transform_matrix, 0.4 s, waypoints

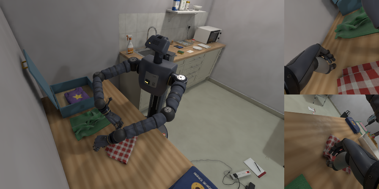R 519 -24 862, -1 5 -100, -24 97 6, 24, tips 15 27 125, 21 66 125, 4 66 125, -13 66 121, -28 68 109. L 701 13 861, 6 -13 -99, -43 89 -14, 5, tips 15 -37 124, 21 -57 125, 4 -57 126, -12 -58 121, -28 -60 109. Base. Camera 984 444 1690, -67 -40 -62, -57 82 9
right matrix: -0.971 -0.241 -0.012 0.519 -0.241 0.969 0.054 -0.024 -0.001 0.055 -0.998 0.862; gripper: 0.024; thumb: 0.015 0.027 0.125; index: 0.021 0.066 0.125; middle: 0.004 0.066 0.125; ring: -0.013 0.066 0.121; little: -0.028 0.068 0.109
left matrix: -0.901 -0.430 0.061 0.701 -0.434 0.892 -0.126 0.013 0.000 -0.140 -0.990 0.861; gripper: 0.005; thumb: 0.015 -0.037 0.124; index: 0.021 -0.057 0.125; middle: 0.004 -0.057 0.126; ring: -0.012 -0.058 0.121; little: -0.028 -0.060 0.109
base: 0.000 0.000 0.000

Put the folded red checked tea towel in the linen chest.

right matrix: -0.971 -0.240 -0.013 0.519 -0.241 0.969 0.054 -0.021 -0.001 0.055 -0.998 0.864; gripper: 0.026; thumb: 0.015 0.023 0.125; index: 0.021 0.070 0.125; middle: 0.004 0.070 0.125; ring: -0.013 0.071 0.121; little: -0.028 0.072 0.109
left matrix: -0.901 -0.430 0.060 0.700 -0.434 0.892 -0.127 0.014 0.001 -0.141 -0.990 0.863; gripper: 0.008; thumb: 0.015 -0.033 0.124; index: 0.021 -0.061 0.125; middle: 0.004 -0.061 0.126; ring: -0.012 -0.062 0.121; little: -0.028 -0.064 0.109
base: 0.000 0.000 -0.001
